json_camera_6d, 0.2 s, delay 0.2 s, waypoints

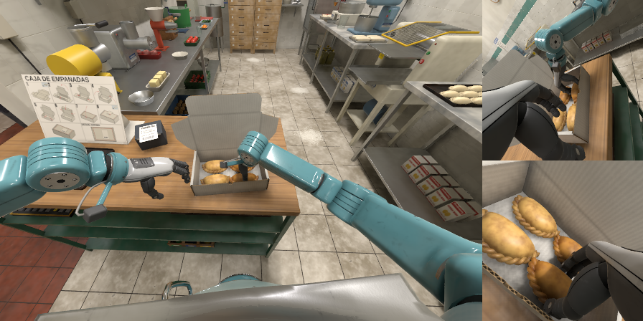R 13 68 633, 3 83 56, -9 -56 83, 41, tips 15 18 124, 21 75 126, 4 74 125. L -189 73 445, 8 59 80, -76 55 -33, 63, tips 15 -8 124, 21 -86 125, 4 -86 125. Base. Camera 557, 0 -65 -76
{"right": {"position": [0.013, 0.068, 0.633], "rotation": [-0.995, 0.076, -0.061, -0.093, -0.557, 0.825], "gripper": 0.041, "thumb": [0.015, 0.018, 0.124], "index": [0.021, 0.075, 0.126], "middle": [0.004, 0.074, 0.125]}, "left": {"position": [-0.189, 0.073, 0.445], "rotation": [0.641, 0.586, -0.496, -0.763, 0.554, -0.332], "gripper": 0.063, "thumb": [0.015, -0.008, 0.124], "index": [0.021, -0.086, 0.125], "middle": [0.004, -0.086, 0.125]}, "base": [0.000, 0.000, 0.000]}

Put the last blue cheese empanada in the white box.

{"right": {"position": [0.012, 0.070, 0.642], "rotation": [-0.995, 0.074, -0.063, -0.096, -0.648, 0.755], "gripper": 0.027, "thumb": [0.016, 0.027, 0.123], "index": [0.021, 0.070, 0.124], "middle": [0.004, 0.071, 0.124]}, "left": {"position": [-0.189, 0.073, 0.445], "rotation": [0.643, 0.583, -0.497, -0.762, 0.555, -0.334], "gripper": 0.063, "thumb": [0.015, -0.008, 0.124], "index": [0.021, -0.085, 0.125], "middle": [0.004, -0.086, 0.125]}, "base": [0.000, -0.001, 0.000]}
